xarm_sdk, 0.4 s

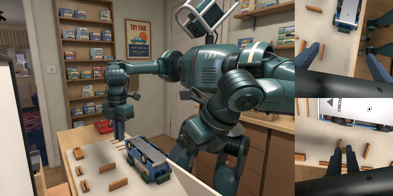R 498 -58 135, 0 -1 -100, -24 97 -1, 11. L 446 201 162, -7 -54 -84, -99 13 -1, 100. Base. Camera 773 432 390, -63 -75 -21, -76 64 -2
right.set_servo_cartesian([498.4, -58.0, 134.7, -179.7, -0.3, -165.9])
right.set_gripper_position(87)
left.set_servo_cartesian([446.1, 200.8, 162.4, -179.7, -33.0, -97.7])
left.set_gripper_position(771)
base.move(0.0, 0.0, 0.0)

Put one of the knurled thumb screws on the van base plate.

right.set_servo_cartesian([445.6, 38.3, 129.9, -180.1, -0.6, -135.6])
right.set_gripper_position(0)
left.set_servo_cartesian([447.2, 211.3, 163.3, -179.9, -34.7, -97.6])
base.move(-0.1, -0.2, 0.0)
